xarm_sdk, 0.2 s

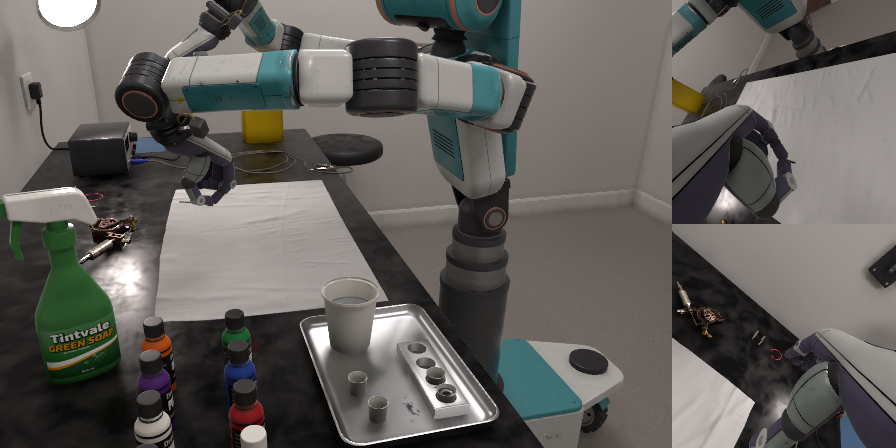R 624 -66 205, 0 0 -100, 100 0 0, 93, tips 15 -10 122, 21 103 119, 4 105 123, -13 105 119, -28 101 98. L 600 246 88, 7 6 -100, 70 71 9, 0, tips 17 -40 104, 20 -51 102, 7 -34 78, -8 -30 71, -17 -31 62. Camera 601 1157 430, -20 -90 -39, -98 22 0
right.set_servo_cartesian([624.0, -65.7, 204.6, -179.9, 0.0, 90.0])
right.set_gripper_position(850)
right.move_thumb(14.8, -9.7, 122.0)
right.move_index(21.3, 103.4, 119.1)
right.move_middle(3.9, 105.1, 122.9)
right.move_ring(-12.6, 105.4, 119.5)
right.move_little(-28.4, 101.5, 98.4)
left.set_servo_cartesian([600.0, 246.2, 88.0, 174.9, 0.6, 135.4])
left.set_gripper_position(0)
left.move_thumb(17.2, -39.7, 103.6)
left.move_index(20.5, -51.3, 102.1)
left.move_middle(6.7, -33.6, 77.7)
left.move_ring(-8.2, -29.9, 70.5)
left.move_little(-17.4, -31.0, 62.5)

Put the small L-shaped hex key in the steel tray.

right.set_servo_cartesian([624.2, -65.7, 204.4, -179.9, 0.0, 89.9])
left.set_servo_cartesian([590.4, 270.5, 94.7, 175.4, 0.2, 144.4])
left.set_gripper_position(4)
left.move_thumb(17.4, -42.0, 102.3)
left.move_index(20.7, -49.2, 100.9)
left.move_middle(6.7, -33.7, 77.7)
left.move_ring(-8.3, -29.8, 69.6)
left.move_little(-16.9, -31.2, 63.3)
